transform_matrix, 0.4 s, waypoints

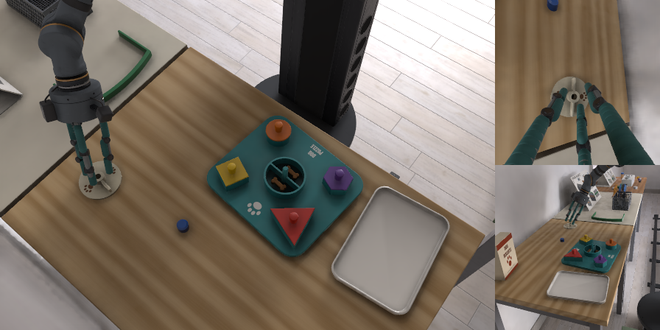R 729 -64 42, 39 36 -85, 62 57 53, 44. Camera 894 524 996, -35 -31 -88, -63 78 -2
matrix: -0.680 0.622 0.388 0.729 0.733 0.574 0.365 -0.064 0.004 0.533 -0.846 0.042; gripper: 0.044

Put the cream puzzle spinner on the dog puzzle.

matrix: -0.680 0.622 0.388 0.733 0.733 0.574 0.366 -0.060 0.005 0.533 -0.846 0.030; gripper: 0.004
